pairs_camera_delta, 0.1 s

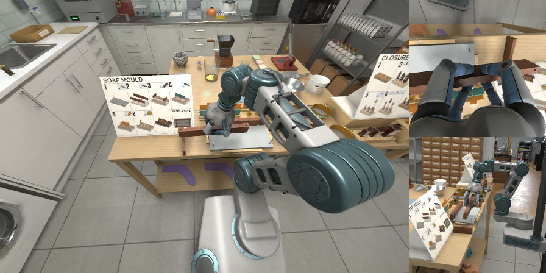R 38 -35 601, -20 45 87, -72 -67 18, 30, tips 0 -24 156, 24 0 157, 0 25 157, -25 0 156. Base. Camera 605, 0 -60 -80

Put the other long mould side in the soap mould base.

position x=+61 y=+0 z=-4 rotation rx=-3.0 ry=-0.8 rz=+0.6 grip=-15 thumb thumb_x=+0 thumb_y=+19 thumb_z=-10 index index_x=-32 index_y=+0 index_z=-20 middle middle_x=+0 middle_y=-31 middle_z=-19 ring ring_x=+31 ring_y=+0 ring_z=-18 | base forward=+0 left=+0 turn_left=+0.0
